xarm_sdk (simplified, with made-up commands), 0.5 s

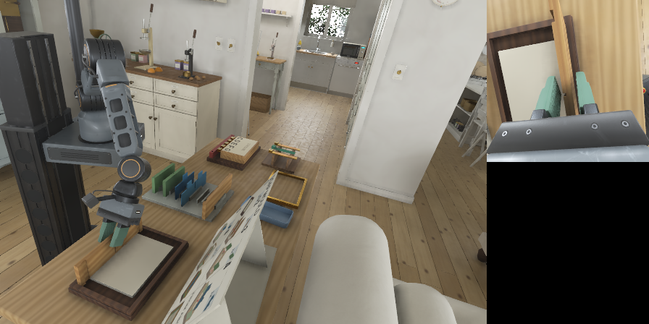R 293 -512 70, -20 -53 -82, -93 36 0, 26. Base. Camera 560 -1070 615, 7 89 -46, 99 -2 11
arm.set_servo_cartesian([292.9, -512.1, 70.3, 179.9, -34.6, -110.9])
arm.set_gripper_position(233)
base.move(0.0, 0.0, 0.0)

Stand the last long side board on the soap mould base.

arm.set_servo_cartesian([294.3, -509.6, 92.8, 179.9, -34.6, -111.0])
base.move(0.3, 0.0, 0.0)
